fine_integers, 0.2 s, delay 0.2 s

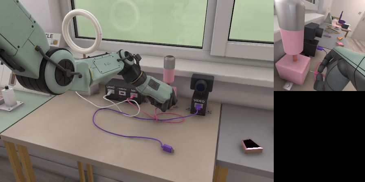R 568 465 38, 23 31 -92, 81 -59 0, 0, tips 22 44 129, 25 66 131, 8 54 76, -14 51 68. Base. Camera 313 -322 514, 17 88 -44, 98 -19 -1
56820,46477,3835,-25964,-13289,-5268,0,2223,4385,12859,2492,6597,13107,846,5384,7608,-1351,5132,6818,0,0,0

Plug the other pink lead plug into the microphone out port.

57247,47310,3956,-26273,-13222,-4761,0,2247,4798,12657,2565,6181,12895,842,5388,7647,-1349,5138,6809,15,0,5
